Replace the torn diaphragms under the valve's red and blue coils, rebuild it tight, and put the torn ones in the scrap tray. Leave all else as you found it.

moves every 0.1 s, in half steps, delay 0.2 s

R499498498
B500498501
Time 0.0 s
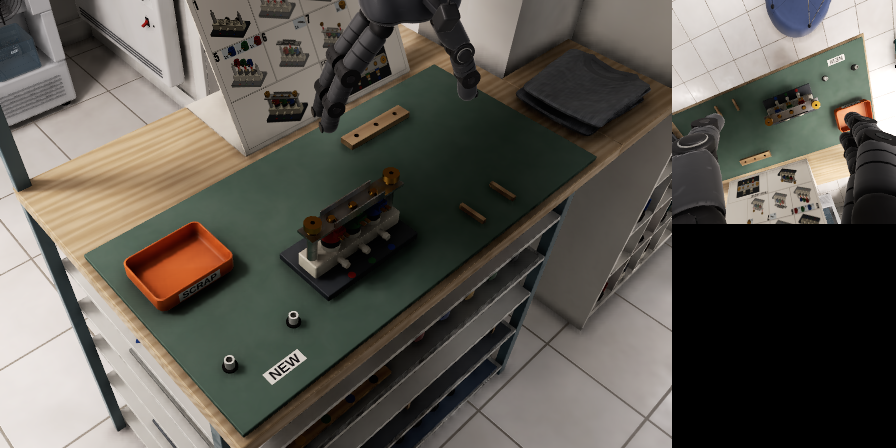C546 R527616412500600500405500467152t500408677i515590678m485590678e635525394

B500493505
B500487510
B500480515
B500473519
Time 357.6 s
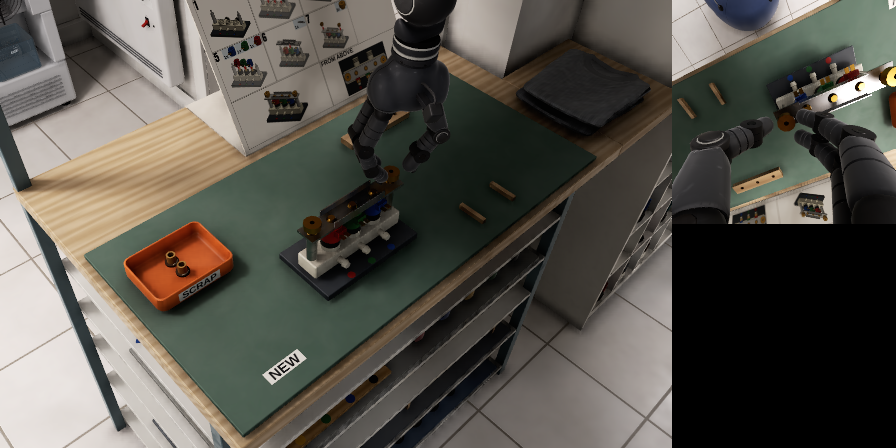C546 R532661435496600499404496472028t500474677i515525678m485525678e633542474

R499498499500412500500
R499498499500410500500
R497496497500404500500
R497496497500402500500e485478481
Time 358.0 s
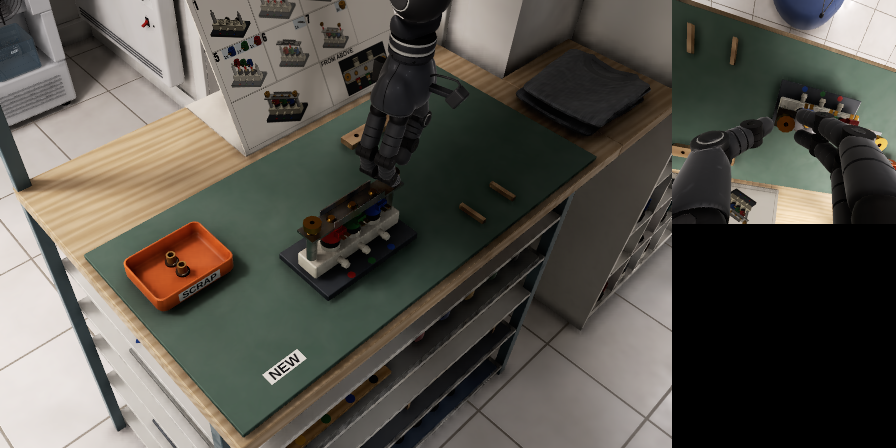C546 R532661435498600496450495413028t500474677i515525678m485525678e633540473

R497496497500402500500
R497496497500402500500e482476478
R499498496500402500500
R499498496501402501500e481472474
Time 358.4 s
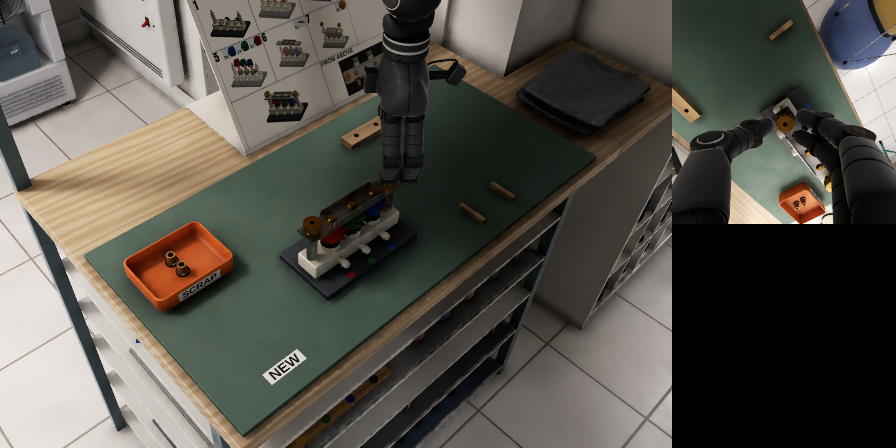C546 R532661435500600495510495401028t500474677i515525678m485525678e630535469

R497498494500400500500
R499496496500400500500e480468470
R499496496500398500500
R500496494501398501500
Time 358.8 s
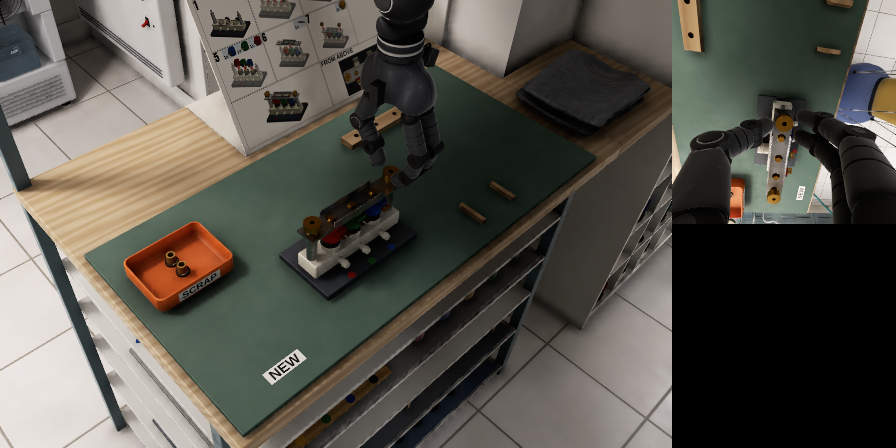C546 R531661435504600497579495439028t500474677i515525678m485525678e626529464

R500498494501398501500e485472470
R500498494500398500500
R500494494500396500500e490468469
R500496494500398500500
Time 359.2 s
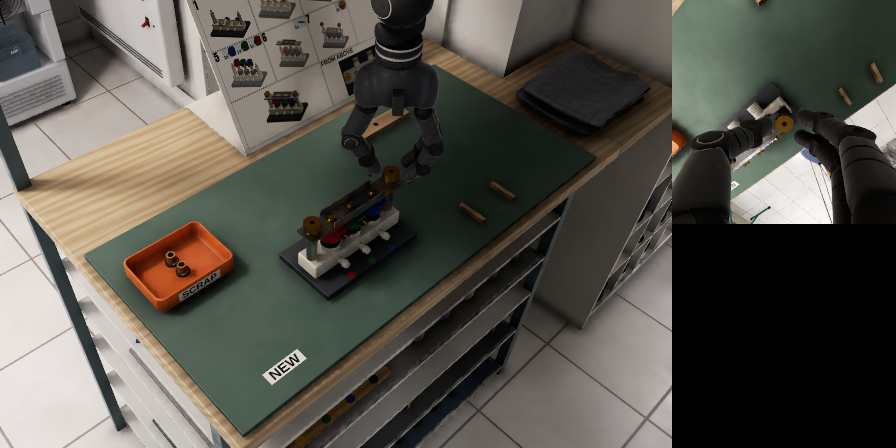C546 R531661434504600501599496510028t500474677i515525678m485525678e623522457

R502496496500394500500e494470470
R503498494500394500500
R504496496500396500500e499472473
R503498497500398500500
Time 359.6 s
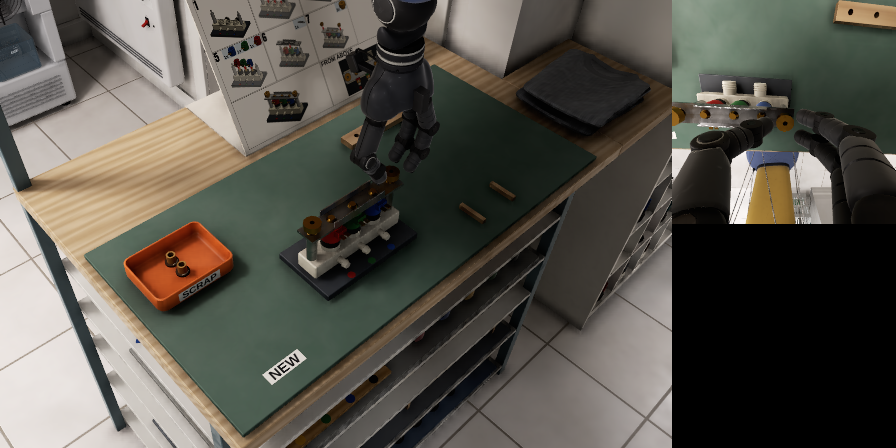C546 R531661434503600503565495576028t500474677i515525678m485525678e621515450

R502496496499398501500
R503498497499398501500
R503496497500406500500e514512520
R503498497500418500500t500504500i500496500m500496500e521546557
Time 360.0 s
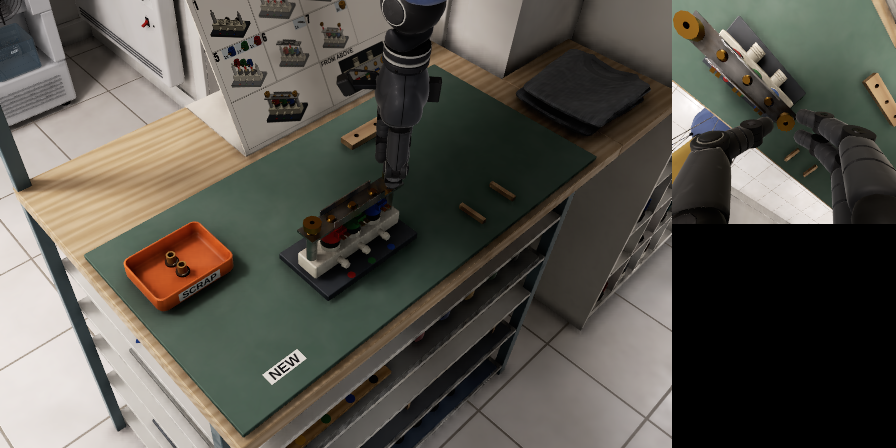C546 R532661434500600504495496600028t500474677i515525678m485525678e622509444

R503508500500448500500t500505500m500495500e516554561
R501514501500476500500t500505500i500496500m500495500e504542540
R499510496t500505500i500496500m500495500e498530524
R499504493t500499500i500496500m500495500e498526521
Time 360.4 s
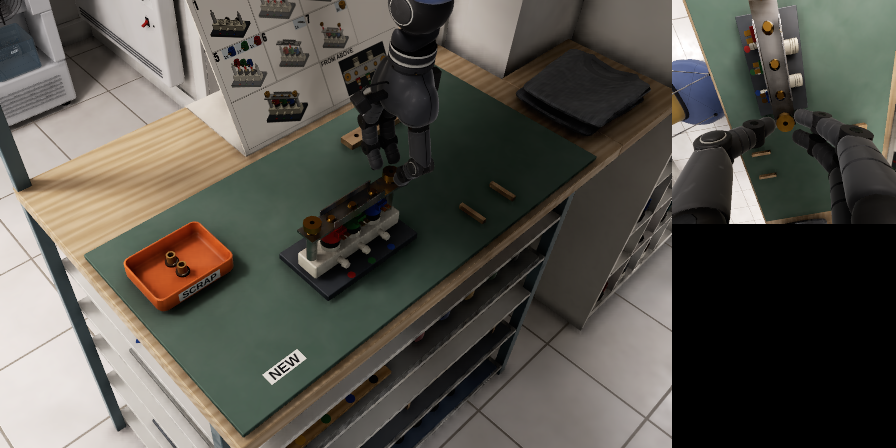C546 R532662434498600504448496586021t500478677i515522678m485522678e625514452

Rt500499500i500496500m500495500
Ri500499500m500499500
Rt500509498i500496499m500495498
Rt500516494i500491496m500490495
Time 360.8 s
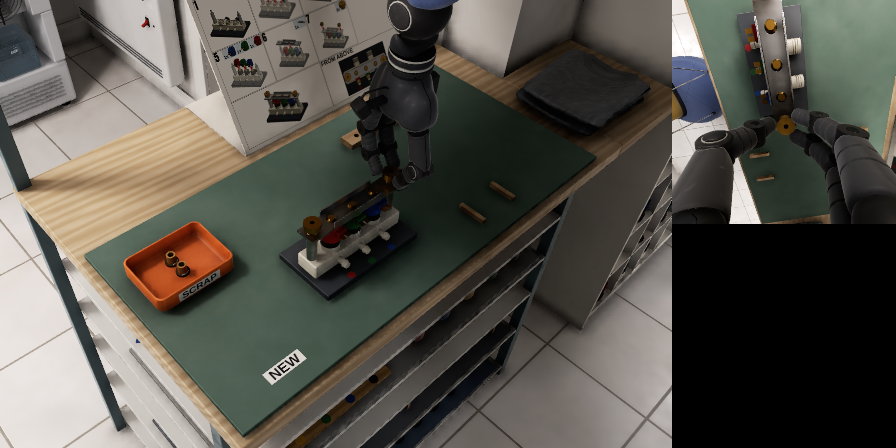C546 R532663434498600504447496585018t500478677i515518678m485518679e626519455

R500498497500504500500i500490496
R499498499500528500500m500490496
R499498499500556500500i500490497
R497498497500580500500t500514495m500490497
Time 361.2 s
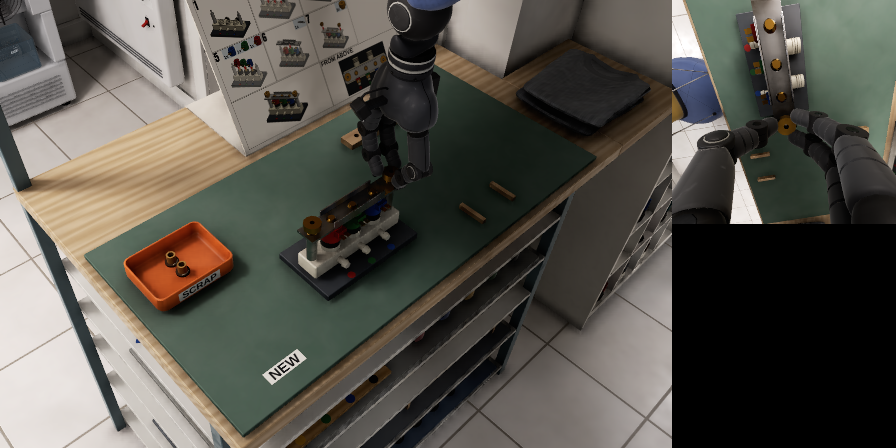C546 R532663434498600504450496587013t500481676i515517677m485516677e625519455

R496498498500592500500t500516494i500488496m500488496
R497498500501600499500t500518493i500487495m500487496e488526514
R497498500501602499500t500519492i500487495m500487495
R499498499503602500500
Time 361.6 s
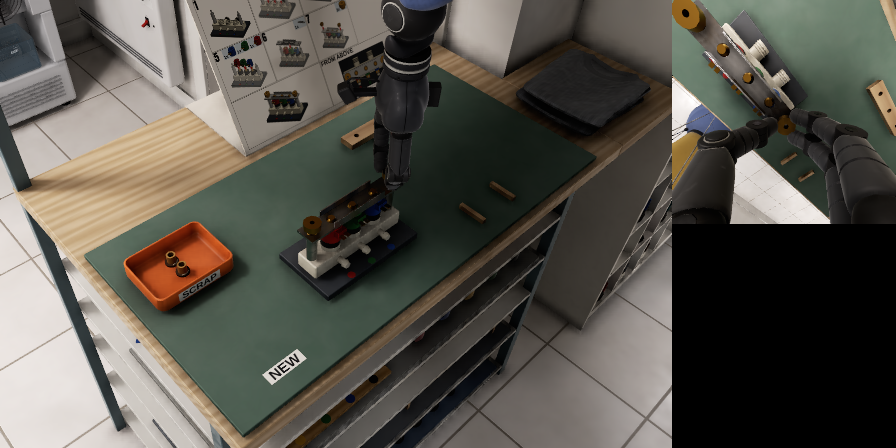C546 R532663434500600504498496600012t500481676i515517677m485515677e625523459

R497498500501604501500m500488495e495532521
R499498501500606500500
R500498500500606500500
R500498500501606499500e501534521
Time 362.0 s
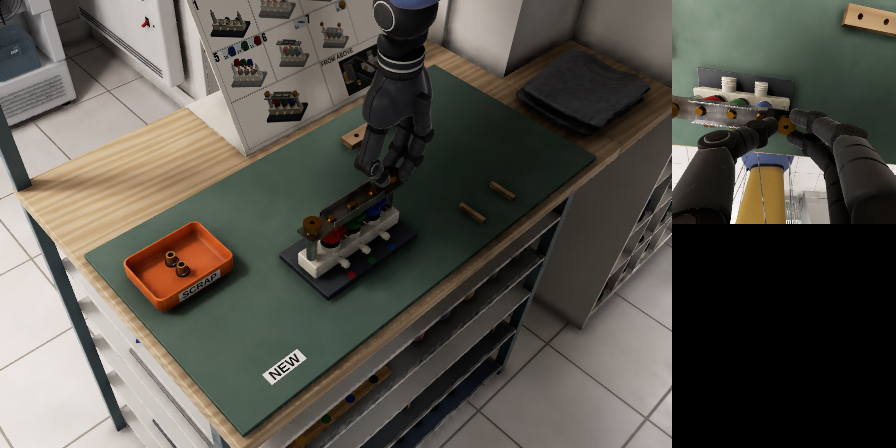C546 R531663434503600503573496568011t500482676i515516677m485515677e623529462

R501498501501604499500
R501498501501602499500
R501498501500600500500e508534523
R503498500500600500500
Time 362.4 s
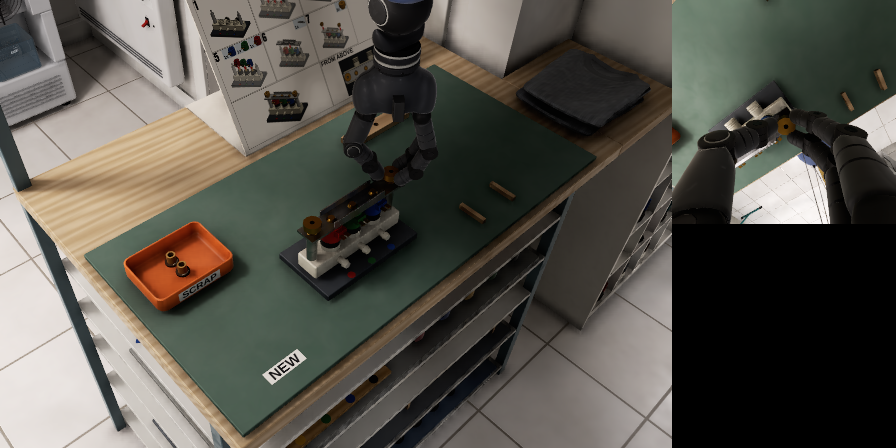C546 R531663434504600500600496498011t500481676i515516677m485515677e624535467

R503498500501602499500
R503500500501600499500e513532523
R504498499500600500500
R504498499500598500500
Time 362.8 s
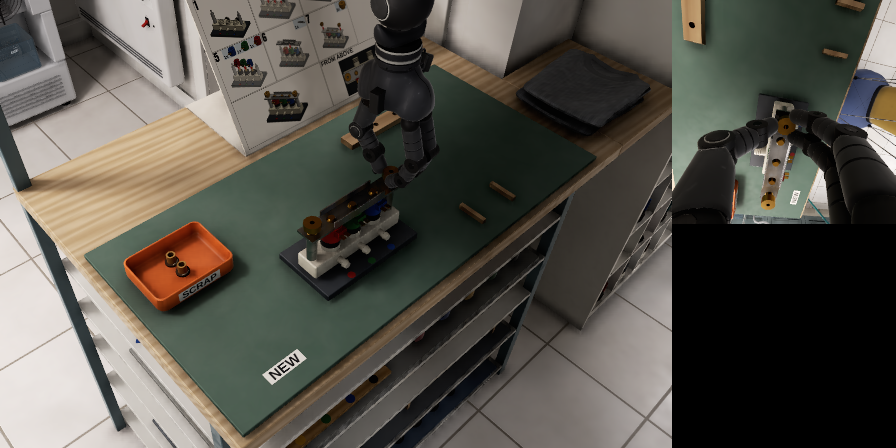C546 R531663435503600497572496431011t500482676i515516677m485515677e626542471

R504500499500598500500e514532520
R504498496500596500500
R504498496500596500500e511524514
R504500496500596500500
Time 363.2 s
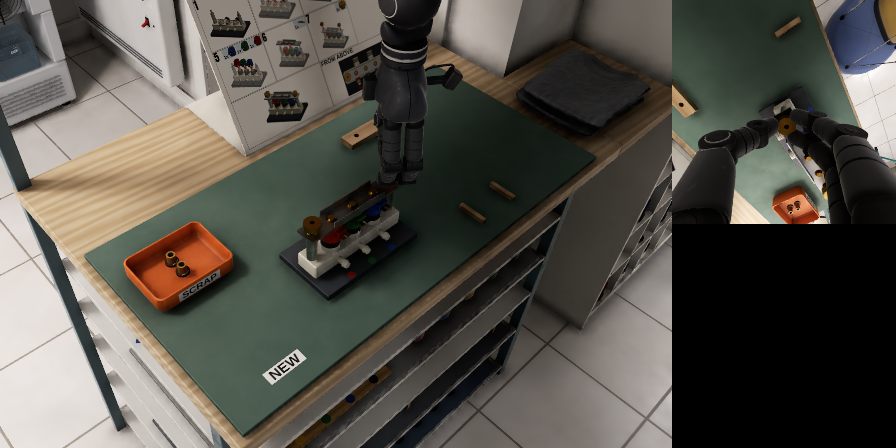C546 R531663435500600496508496400011t500482676i515517677m485516677e630548476

R504500496500598500500
R503498494499596499500e505524511
R503498494499596499500
R503500494501596499500e500516506
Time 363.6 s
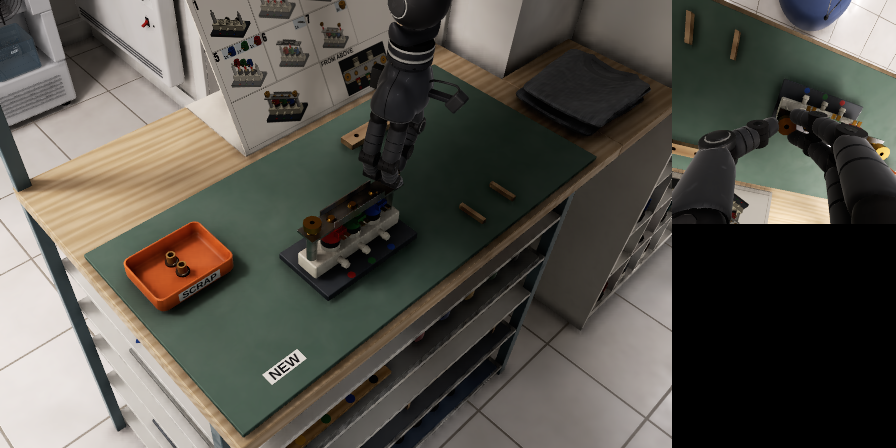C546 R532663435497600496441495419011t500482676i515517677m485516677e633553479

R502500496501598499500
R500498494500596500500
R500498494500596500500e497518506
R499500496500594500500
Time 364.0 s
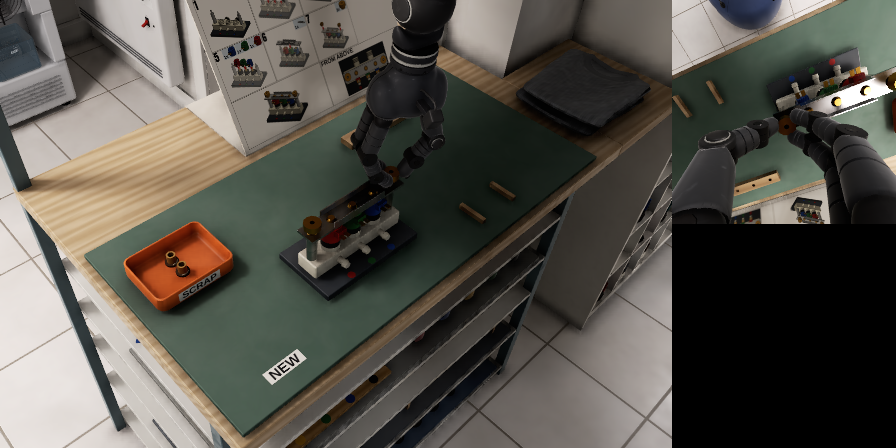C546 R532663435496600499403496476011t500482676i515517677m485516677e632556480

R499498496500590500500e492492494
R499498496500576500500t500509497i500493498m500494498e492462483
R499498496501552499500t500501500i500500501m500500501e494450479
R500498497501528499500t500499500i500502500m500502500e496466484
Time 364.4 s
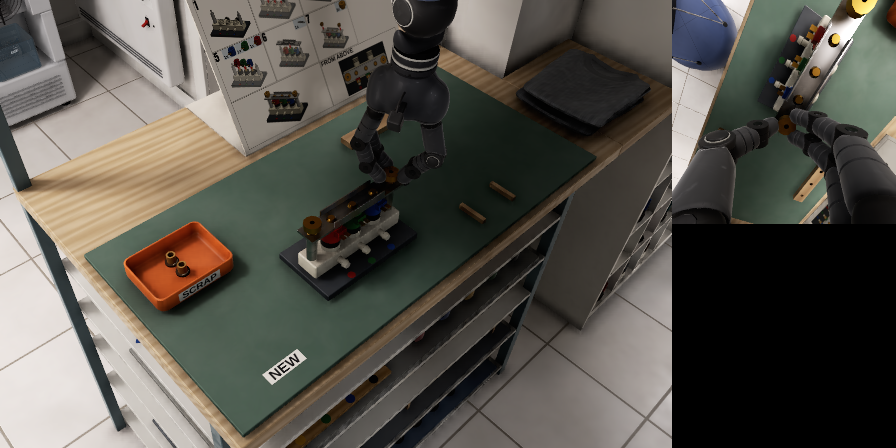C546 R532663434496600501409496542011t500482676i515517677m485516677e631558480

Rt500498500i500503500m500503500
R499500499500502500500t500497499i500504499m500504499
Rt500495500i500505500m500506500
R500496497t500494500i500505500
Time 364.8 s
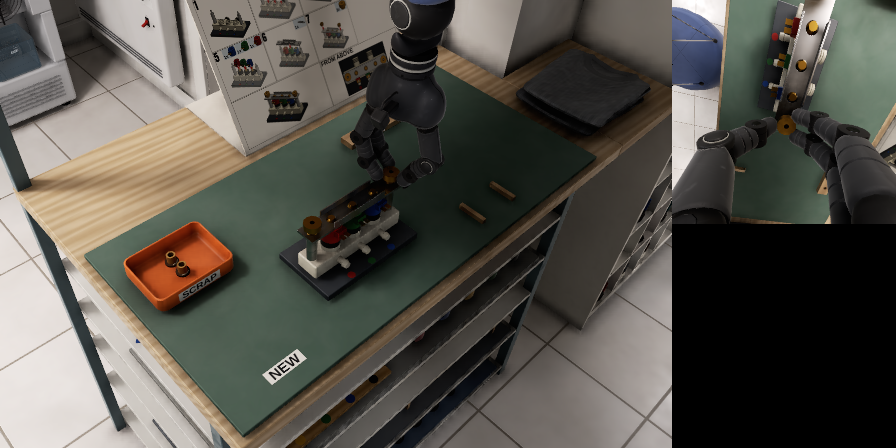C546 R532663434497600503418496558016t500480677i515519678m485518678e630550476

hold
Rt500498500i500501500m500502500
R502496496
hold
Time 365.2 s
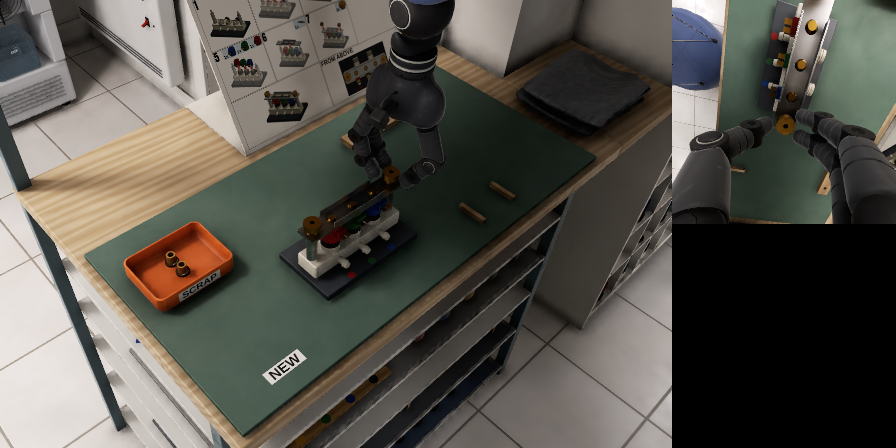C546 R532663434497600502418496558028t500474677i515525678m485524678e630550476

hold
R500496497
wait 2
R500490497501496501500e504486496
R500482497501488501500e507466487
R500482497500462500500e508458485
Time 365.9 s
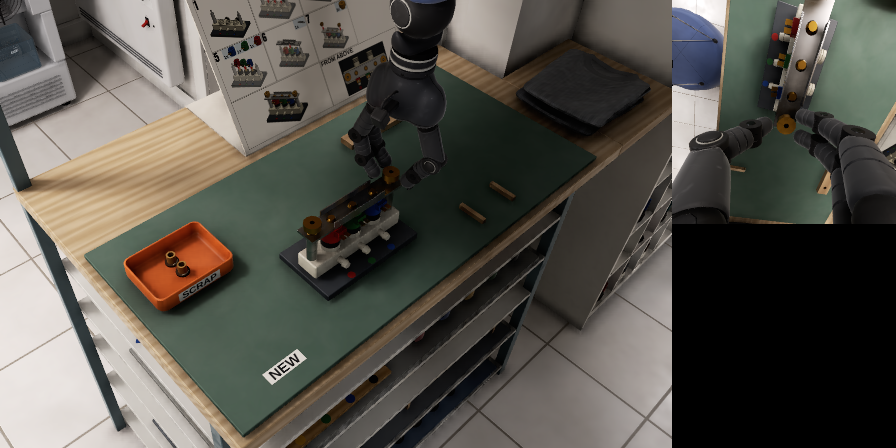C546 R532663434497600502418496557028t500474677i515524678m485524678e630550476

R500490497500434500500e509470489
R500496500500414500500e510482496
R501498501500406500500
R500496500500406500500
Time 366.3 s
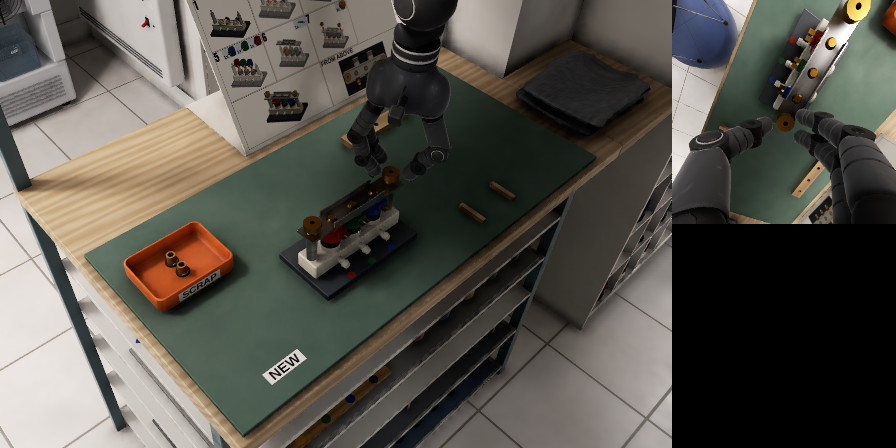C546 R532661434496600502406495534028t500474677i515524678m485524678e632542473

R501498499500410500500
R500498497500410500500
R499496499500408500500
R497496500500404500500
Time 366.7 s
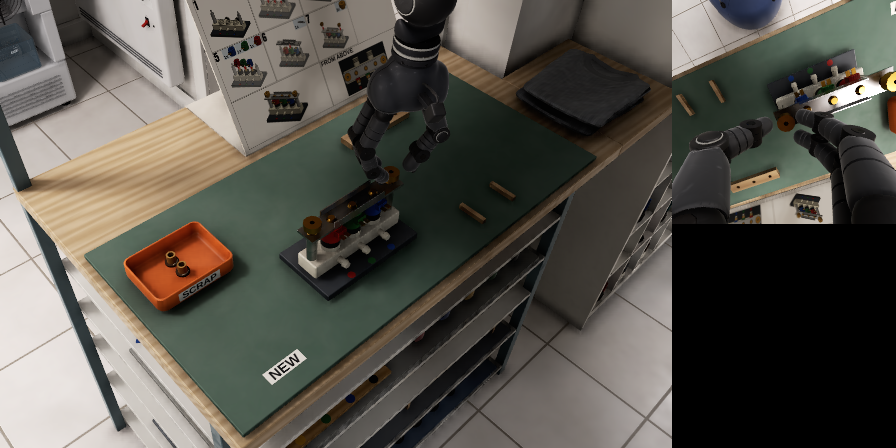C546 R532661435496600499405495468028t500474677i515524678m485524678e633540473

R497498500500402500500e492482486
R499498499500402500500
R497496497500402500500
R497496497500402500500e484476480
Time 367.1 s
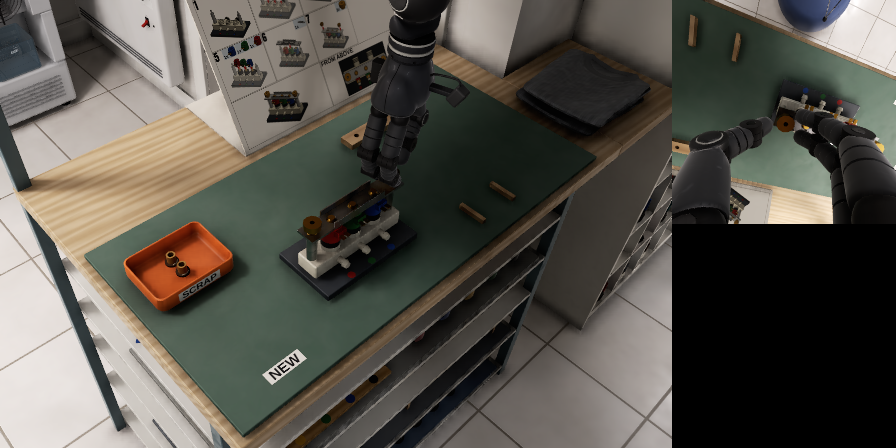C546 R532661435498600496448495414028t500474677i515524678m485524678e632537471

R497498497500402500500
R499496496500400500500e480470472
R499496496500402500500
R499496496501402501500
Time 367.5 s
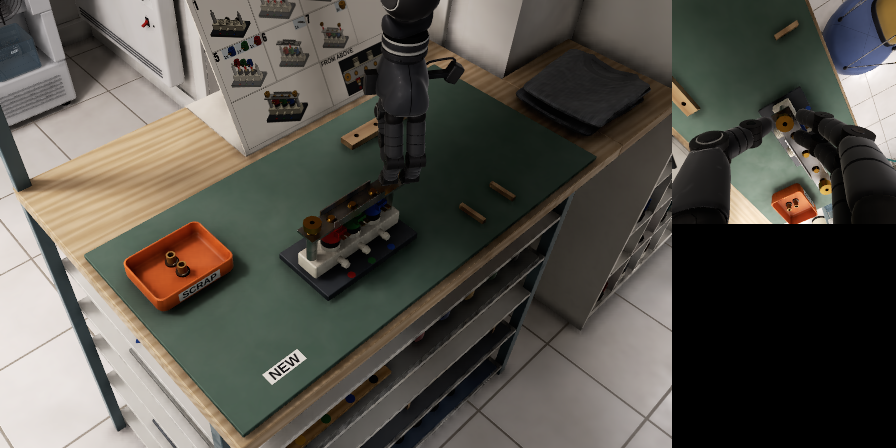C546 R532661435501600495526495404028t500474677i515524678m485524678e629531466

R496498496501400501500e480470470
R499498496500398500500
R499496493500396500500e480468464
R500496494500398500500
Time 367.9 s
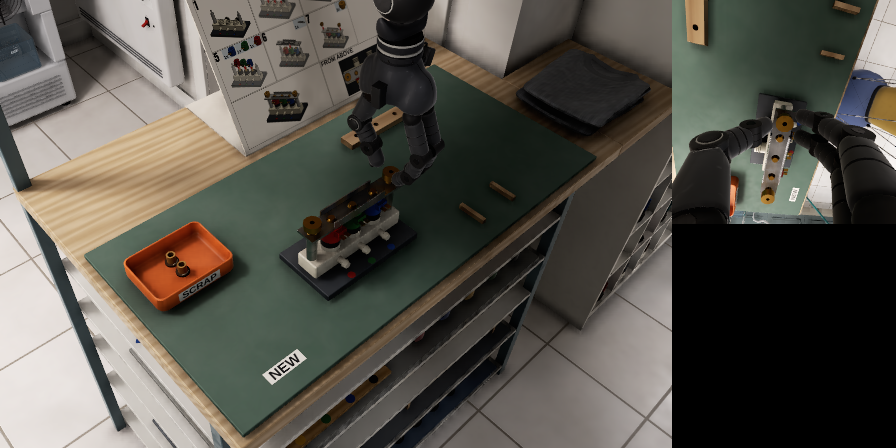C546 R531661435504600497584495446028t500474677i515524678m485524678e625525460

R500496494501398501500e484470466
R500496494501398501500
R500498494500396500500e488470467
R502498496500396500500
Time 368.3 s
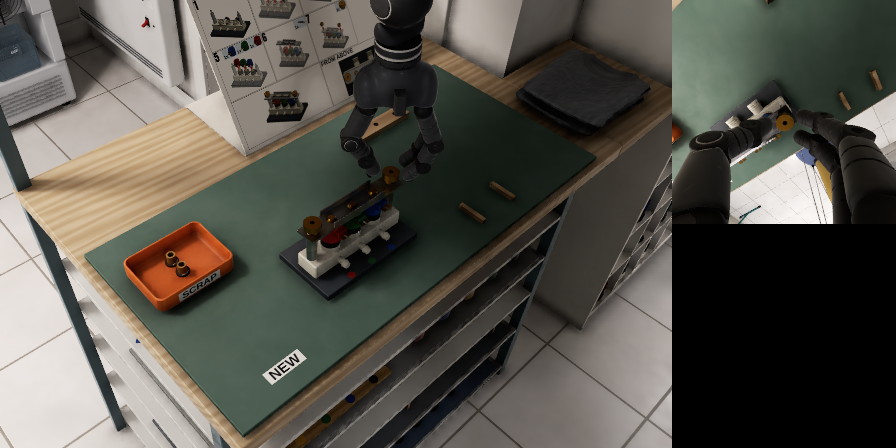C546 R531661434505600500600495508028t500474677i515524678m485524678e622517452

R502496496500394500500e494472467
R502496496500394500500
R503496494500396500500e495474472
R504498496500398500500
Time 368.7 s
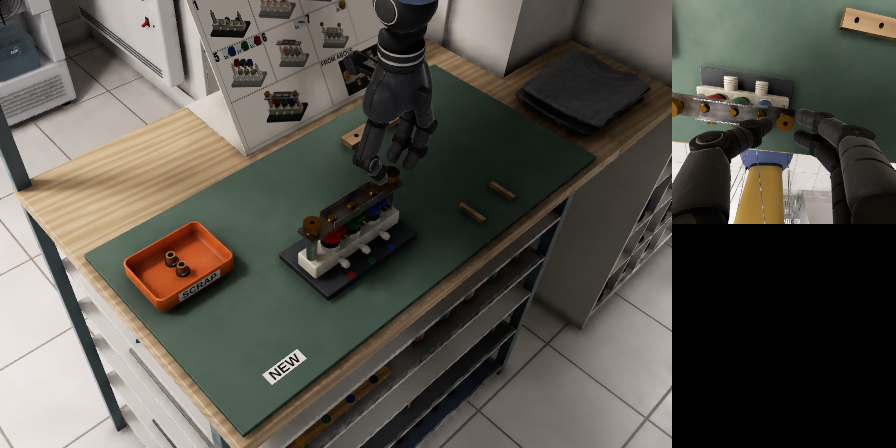C546 R531661434503600504566495575028t500474677i515524678m485524678e620510445

R503498497500398500500e498478474
R501498499499404501500e510500505
R503496497499412501500t500501500e525532550
R504504499500436500500t500505500i500496500m500496500e523550569
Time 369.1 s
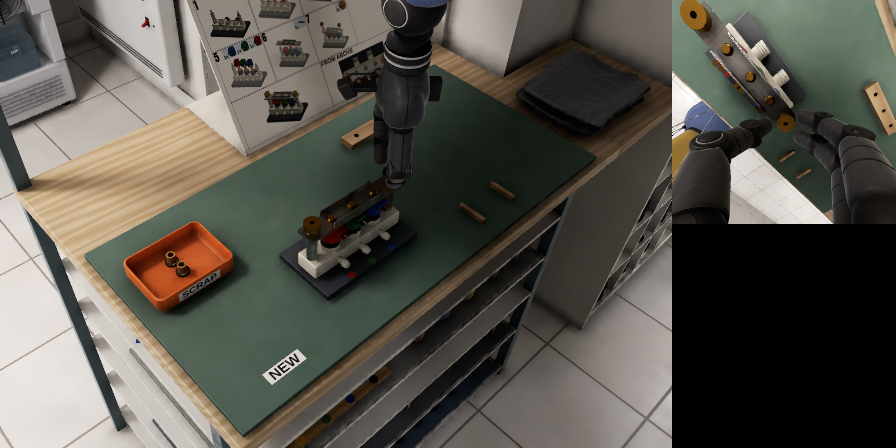C546 R532661434500600505496495600028t500474677i515524678m485524678e620504438

R503512500500466500500e508544550
R499512496t500505500i500496500e498534532
R499504493t500505500i500496500m500496500e499526525
R500500494501500499500t500499500i500496500m500496500e501520518
